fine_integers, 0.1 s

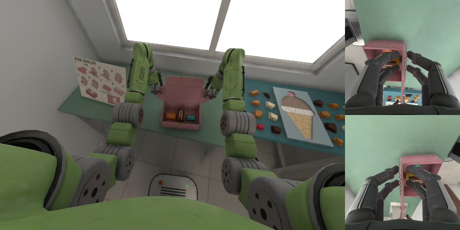R 629 -160 990, 0 21 -98, -100 1 0, 13, tips 19 -13 147, 18 15 147, -18 15 147, -18 -15 147. L 628 152 990, 0 -21 -98, 100 2 -1, 14, tips 19 15 147, 18 -14 147, -18 -14 147, -18 16 147. Base. Head 6 58. Camera 104 7 1557, 53 6 -85, 11 -99 0
62884,-15984,98990,-20958,21284,2245,1273,1861,-1325,14701,1842,1548,14688,-1842,1544,14682,-1842,-1485,14692,62752,15160,99014,20918,21352,-2271,1354,1856,1532,14661,1842,-1422,14692,-1842,-1433,14696,-1842,1604,14670,0,0,0,1061,10107

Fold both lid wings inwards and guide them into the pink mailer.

62908,-15984,98974,-20947,21285,2237,295,1861,-883,14697,1842,945,14688,-1842,938,14683,-1842,-883,14693,62788,15193,98998,20910,21339,-2239,380,1856,1029,14661,1842,-821,14694,-1842,-832,14697,-1842,1103,14671,-20,-7,-1,1056,10108
